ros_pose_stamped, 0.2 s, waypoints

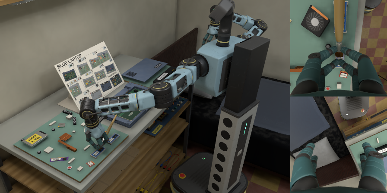R 300 -290 1043, 0 0 -100, 20 98 0, 112, tips 19 -66 131, 19 66 131, -19 66 131, -19 -66 131. L 183 716 871, 4 -16 -99, -97 -26 0, 5, tips 18 12 130, 19 -10 131, -19 -5 129, -19 5 129. Base. Camera -671 1227 1740, 62 -58 -53, -69 -73 0
right_pose: {position: {x: 0.3001, y: -0.2902, z: 1.0433}, orientation: {x: 0.099, y: 0.995, z: -0.001, w: 0.000}}
right_gripper: {position: 0.1117}
right_thumb: {thumb_x: 0.0186, thumb_y: -0.0659, thumb_z: 0.1311}
right_index: {index_x: 0.0186, index_y: 0.0657, index_z: 0.1312}
right_middle: {middle_x: -0.0186, middle_y: 0.0657, middle_z: 0.1312}
right_ring: {ring_x: -0.0186, ring_y: -0.0657, ring_z: 0.1312}
left_pose: {position: {x: 0.1835, y: 0.7162, z: 0.8712}, orientation: {x: 0.791, y: -0.606, z: 0.066, w: 0.052}}
left_gripper: {position: 0.0051}
left_thumb: {thumb_x: 0.0184, thumb_y: 0.0115, thumb_z: 0.1300}
left_index: {index_x: 0.0186, index_y: -0.0098, index_z: 0.1312}
left_middle: {middle_x: -0.0186, middle_y: -0.0047, middle_z: 0.1294}
left_ring: {ring_x: -0.0186, ring_y: 0.0049, ring_z: 0.1292}
base: {forward: 0.0000, left: 0.0000, turn_left: 0.000}

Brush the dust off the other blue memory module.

right_pose: {position: {x: 0.3000, y: -0.2910, z: 1.0431}, orientation: {x: 0.093, y: 0.996, z: 0.000, w: 0.001}}
left_pose: {position: {x: 0.1731, y: 0.7314, z: 0.8692}, orientation: {x: 0.790, y: -0.607, z: 0.068, w: 0.051}}
left_gripper: {position: 0.0000}
left_thumb: {thumb_x: 0.0185, thumb_y: -0.0109, thumb_z: 0.1183}
left_index: {index_x: 0.0176, index_y: 0.0261, index_z: 0.1053}
left_middle: {middle_x: -0.0186, middle_y: 0.0253, middle_z: 0.1080}
left_ring: {ring_x: -0.0186, ring_y: -0.0247, ring_z: 0.1078}
base: {forward: -0.0001, left: 0.0001, turn_left: 0.000}
